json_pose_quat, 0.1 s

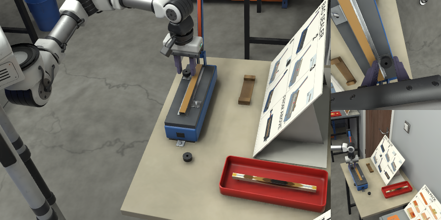R 694 -99 98, 0 1 -100, -63 78 1, 35. Base. Camera 224 -1037 941, 27 67 -69, 86 -48 -14
{"arm": {"position": [0.694, -0.099, 0.098], "rotation": [0.001, -0.335, 0.942, 0.004], "gripper": 0.035}, "base": [0.000, 0.000, 0.000]}

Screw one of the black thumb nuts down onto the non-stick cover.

{"arm": {"position": [0.693, -0.099, 0.098], "rotation": [-0.001, -0.564, 0.826, 0.004]}}
